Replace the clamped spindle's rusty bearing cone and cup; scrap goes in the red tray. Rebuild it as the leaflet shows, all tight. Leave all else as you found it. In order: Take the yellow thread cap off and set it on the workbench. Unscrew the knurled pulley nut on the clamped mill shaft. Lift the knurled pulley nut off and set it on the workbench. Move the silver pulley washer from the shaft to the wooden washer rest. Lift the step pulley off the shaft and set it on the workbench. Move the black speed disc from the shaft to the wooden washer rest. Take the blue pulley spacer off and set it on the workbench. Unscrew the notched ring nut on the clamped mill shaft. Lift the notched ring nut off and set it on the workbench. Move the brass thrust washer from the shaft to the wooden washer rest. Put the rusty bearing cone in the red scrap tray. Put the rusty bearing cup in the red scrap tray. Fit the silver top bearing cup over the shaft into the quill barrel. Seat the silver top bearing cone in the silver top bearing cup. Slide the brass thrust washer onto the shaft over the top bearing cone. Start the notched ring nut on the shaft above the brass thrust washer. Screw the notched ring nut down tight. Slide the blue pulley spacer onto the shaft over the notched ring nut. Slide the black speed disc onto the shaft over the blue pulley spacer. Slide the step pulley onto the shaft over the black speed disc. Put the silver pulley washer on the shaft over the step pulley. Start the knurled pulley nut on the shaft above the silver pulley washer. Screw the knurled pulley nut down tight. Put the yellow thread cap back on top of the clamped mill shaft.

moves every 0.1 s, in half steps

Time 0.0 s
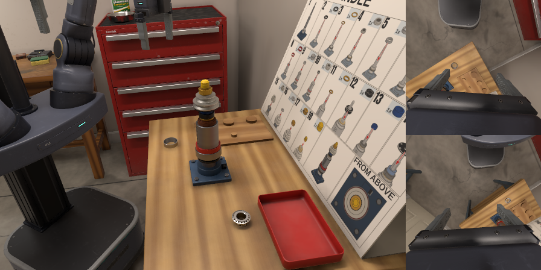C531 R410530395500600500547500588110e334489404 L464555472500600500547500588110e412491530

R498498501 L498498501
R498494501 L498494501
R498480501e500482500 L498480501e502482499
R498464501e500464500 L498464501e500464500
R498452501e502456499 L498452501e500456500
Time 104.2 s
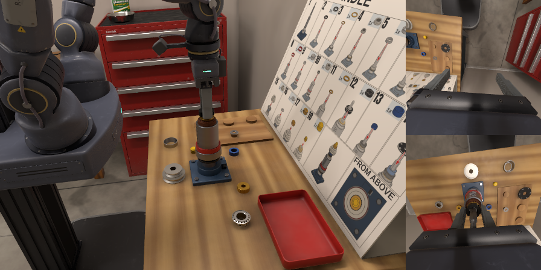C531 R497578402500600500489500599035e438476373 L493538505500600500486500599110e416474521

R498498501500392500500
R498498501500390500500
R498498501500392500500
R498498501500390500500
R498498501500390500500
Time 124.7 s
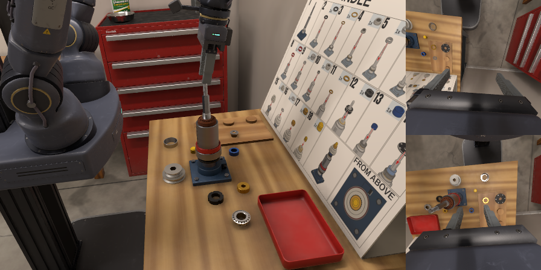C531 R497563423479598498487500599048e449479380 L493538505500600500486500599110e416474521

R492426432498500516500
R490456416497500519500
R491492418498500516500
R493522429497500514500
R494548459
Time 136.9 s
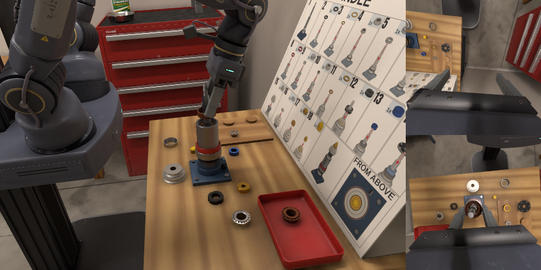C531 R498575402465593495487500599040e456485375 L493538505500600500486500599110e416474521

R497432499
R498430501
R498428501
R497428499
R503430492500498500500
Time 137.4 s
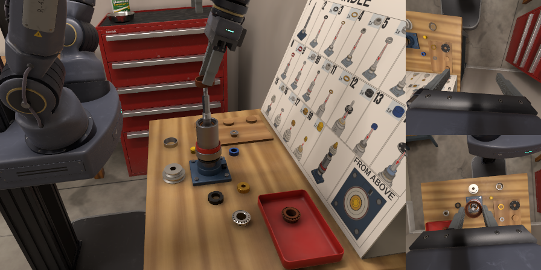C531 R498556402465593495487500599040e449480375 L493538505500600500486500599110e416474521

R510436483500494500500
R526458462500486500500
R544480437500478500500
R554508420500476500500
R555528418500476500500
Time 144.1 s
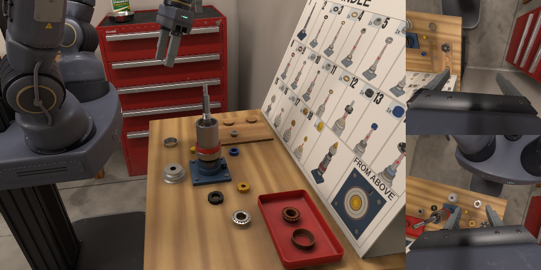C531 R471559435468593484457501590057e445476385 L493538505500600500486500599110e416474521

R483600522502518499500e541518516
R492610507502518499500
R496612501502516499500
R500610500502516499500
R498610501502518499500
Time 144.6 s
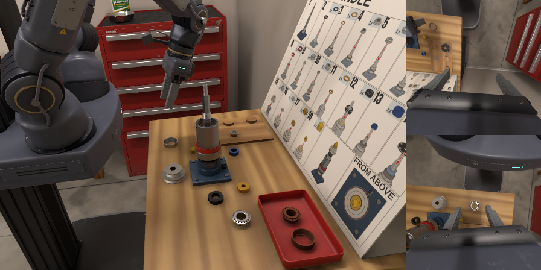C531 R470590437465593490472500596057e458483391 L493538505500600500486500599110e416474521

R498608501500518500500
R500598500500516500500
R498580501501516497500
R498550501501516497500
R497524499
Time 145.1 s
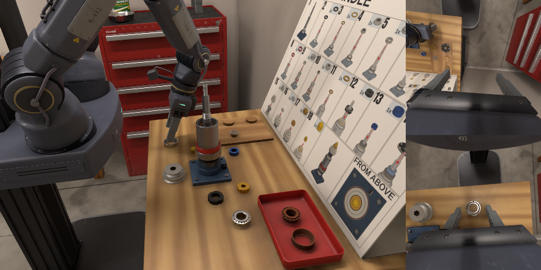C531 R469611437464593495487500599057e470493398 L493538505500600500486500599110e416474521

R500506500500504500500
hold
hold
hold
R497512499
R497528497
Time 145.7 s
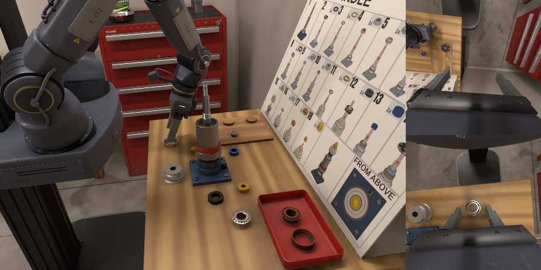C531 R470611438464593495488500599057e471494398 L493538505500600500486500599110e416474521

R499532496
R499528498
R498514501
R498504501
hold
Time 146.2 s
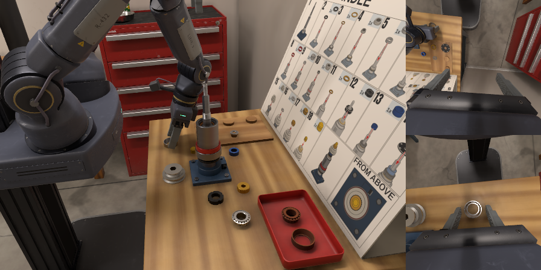C531 R470618437464593495488500599057e474498400 L493538505500600500486500599110e416474521

R497498499500500500460
R497498499500500500460
R497500499500500500460
hold
R500498500500500500460
R500498500502500499490
R497498499502500499490
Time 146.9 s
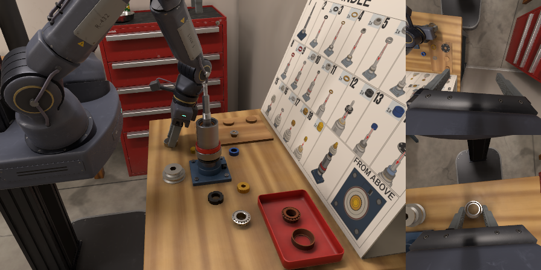C531 R470618437464593496488500599041e474498400 L493538505500600500486500599110e416474521

R497500499500500500490
hold
hold
hold
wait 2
R497486499
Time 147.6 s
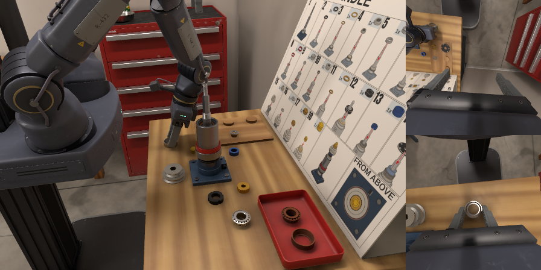C531 R470618437464593496488500599041e474498400 L493538505500600500486500599110e416474521

R499470498
R499448498
R501426497
R508410488
R516402476
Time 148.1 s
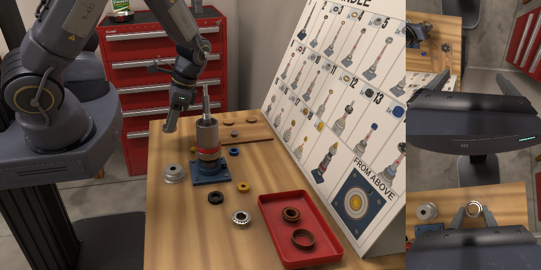C531 R470605437464593496488500599041e465489394 L493538505500600500486500599110e416474521

R525400464e449464447
R529404458
R532404455
R532404455
R532408455
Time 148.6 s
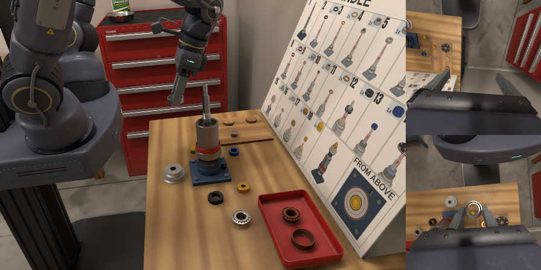C531 R479576426464593496488500599041e451480382 L493538505500600500486500599110e416474521

R532408455
R532408455
R532410455
R538424448
R545444439
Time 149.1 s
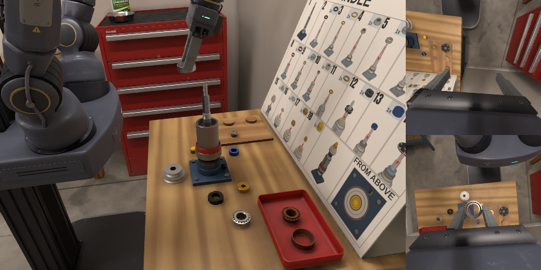C531 R488552413464593496488500599041e444477377 L493538505500600500486500599110e416474521

R545480439
R541510445
R525530464499498498500
R507534486499498498500
R499522498
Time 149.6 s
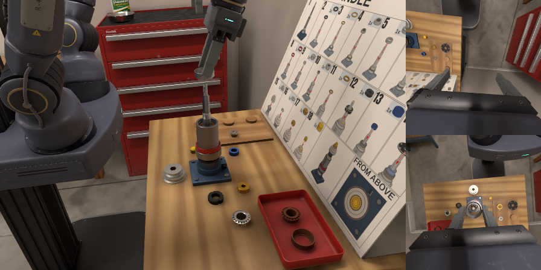C531 R497554402464593496487500599041e448480375 L493538505500600500486500599110e416474521

hold
hold
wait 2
R498506501
R498516501
R497530499
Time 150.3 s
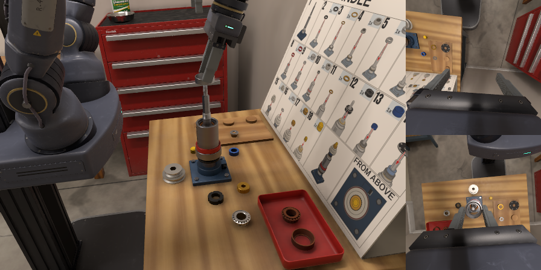C531 R497557402465593495487500599041e449480376 L493538505500600500486500599110e416474521

R497538499
R497542499
R498540501
R498538501
R498540501
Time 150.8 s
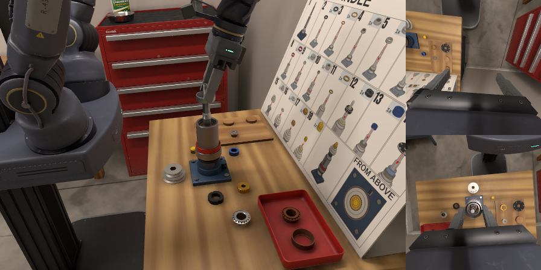C531 R497568402464593495487500599041e452482376 L493538505500600500486500599110e416474521

R500540500
R498540501
R497540499
R497538499
R497530499
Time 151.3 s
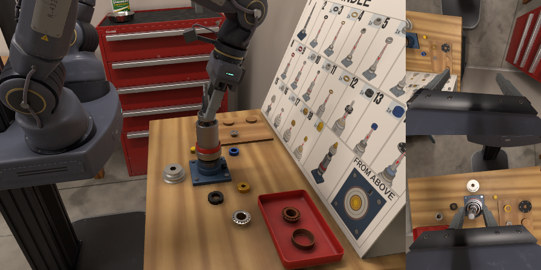C531 R497578402464593495487500599041e457485376 L493538505500600500486500599110e416474521

R498522501
hold
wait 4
R497500499500500500513
hold
hold
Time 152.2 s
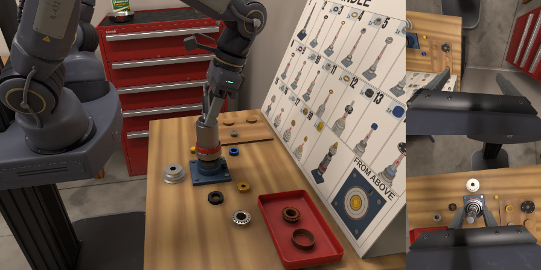C531 R497582402464593495487500599041e458486376 L493538505500600500486500599110e416474521

hold
hold
R498498501
hold
hold
R500482500
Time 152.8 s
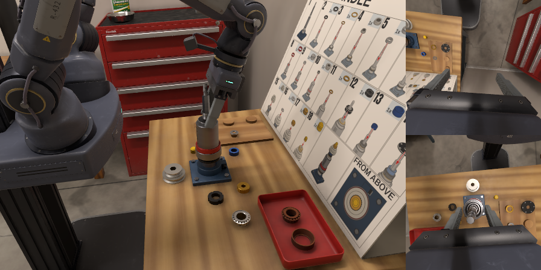C531 R497582402464593495487500599054e458486376 L493538505500600500486500599110e416474521

R500462500
R498432501
R496410500
R497398499
R500400496
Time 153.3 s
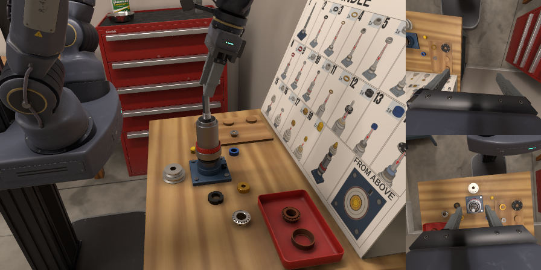C531 R497561402465593496487500599054e450481376 L493538505500600500486500599110e416474521

R506424478500500496500
R513450456500500489500
R519492434501500487500
R525528423503500486500
R524562430502500484500
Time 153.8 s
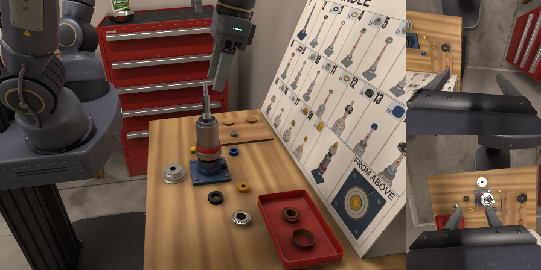C531 R503557387475597497487499599054e444479372 L493538505500600500486500599110e416474521

R519582439500500485500
R517592446500500485500
R518594448501500482500e516518474
R518592448501500482500
R516592448502500484500
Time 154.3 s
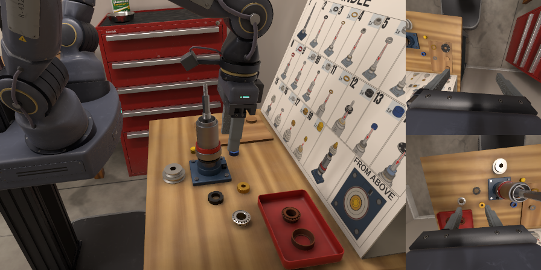C531 R509582372489599499487500599054e447483366 L493538505500600500486500599110e416474521

R516592448502500484500
R517590450500500483500
R516590453499500487500
R511582463501500491500
R506564478
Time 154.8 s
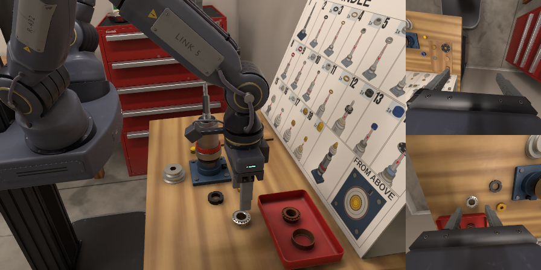C531 R513606360500600500487500599054e456492360 L493538504500600500486500599110e416474521

R501544491
R499520498
R498504501
hold
hold
R498498501
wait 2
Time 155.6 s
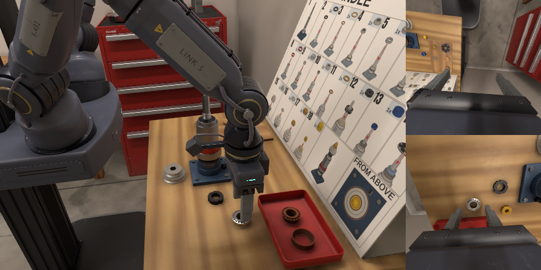C531 R513611360500600500487500599054e459495359 L493538504500600500486500599110e416474521

R498514501
R498528501
R497534499
R498528501
R498514501
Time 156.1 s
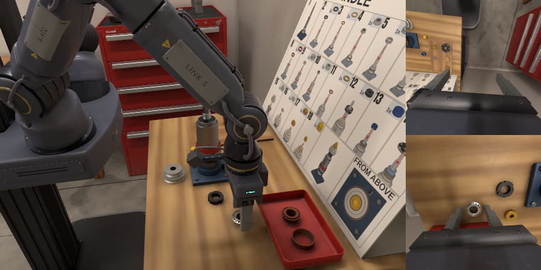C531 R513618360500600500487500599054e463498359 L493538504500600500486500599110e416474521

hold
R498498501
R498498501500500500460
R498498501500500500460
R498498501500500500460
hold
R498498501500500500460
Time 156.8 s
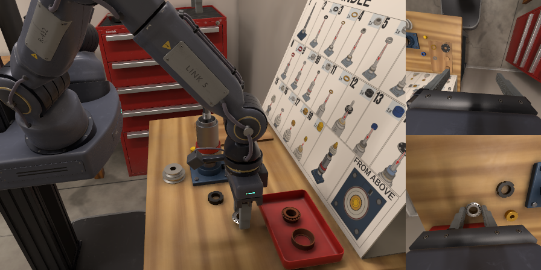C531 R513618360500600500487500599036e463499359 L493538504500600500486500599110e416474521

R498498501500500500490
R498498501500500500490
R498498501500500500490
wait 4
R500486500
R498472501
R499448503
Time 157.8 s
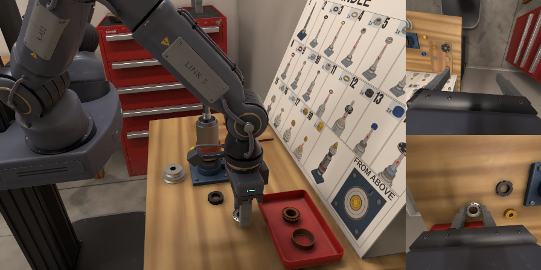C531 R513615360500600500487500599036e462497359 L493538504500600500486500599110e416474521

R498426505
R493408516
R487402527
R484400541
R481406549
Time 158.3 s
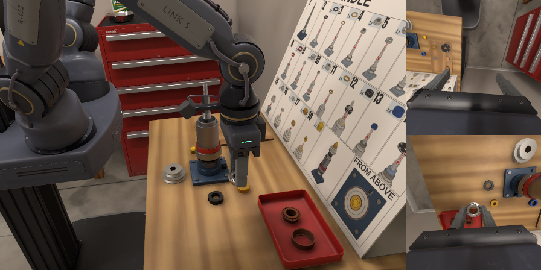C531 R511592365500600500487500599036e449485363 L493538504500600500486500599110e416474521

R480408551500500500500
R480406553
R480408553
R480406553
R480408551
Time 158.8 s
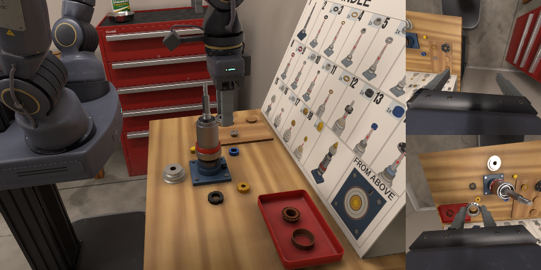C531 R506569378500600500487500599036e435476367 L493538505500600500486500599110e416474521

R480410553
R478424563
R474442571
R472474571
R476502563
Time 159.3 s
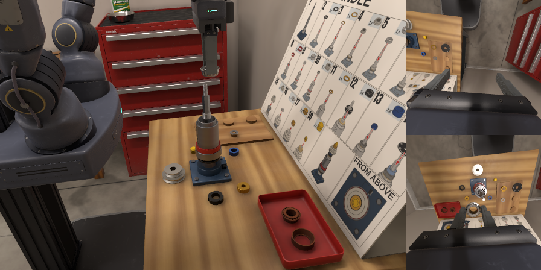C531 R500550394500600500487500599036e428474369 L493538505500600500486500599110e416474521

R484524541
R492532518
R495520504
hold
hold
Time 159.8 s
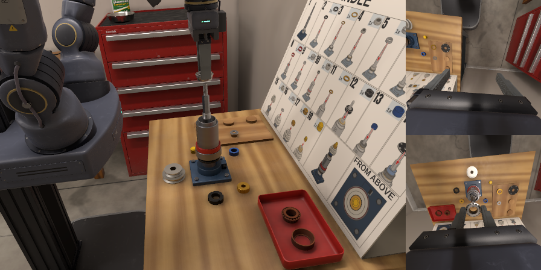C531 R497555402500600500487500599036e429474370 L493538505500600500486500599110e416474521

hold
hold
R500506500
R500516500
R500528500
R498534501
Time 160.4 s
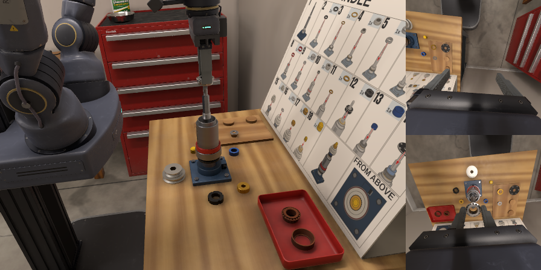C531 R498558402500600500487500599036e431474370 L493538505500600500486500599110e416474521

R498538501
R497538499
R497538499
R498538501
R498540501
